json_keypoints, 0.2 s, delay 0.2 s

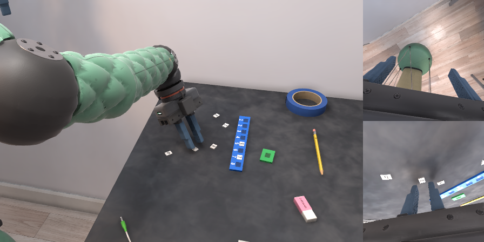R 707 -510 788, 12 -49 -87, 99 15 5, 22. L 443 -34 1064, 0 0 -100, 0 -100 0, 110. Camera 254 -1096 1390, 47 66 -59, 81 -59 -2
{"right": {"points": [692.4, -451.3, 891.5, 686.5, -512.8, 786.6, 727.6, -506.5, 788.8]}, "left": {"points": [443.9, -34.6, 1183.6, 443.5, -99.3, 1063.4, 443.2, 30.7, 1063.7]}}

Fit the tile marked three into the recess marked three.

{"right": {"points": [692.4, -451.5, 879.4, 686.4, -513.0, 774.4, 727.6, -506.7, 776.7]}, "left": {"points": [443.6, -34.7, 1183.6, 443.2, -99.4, 1063.5, 443.0, 30.6, 1063.8]}}
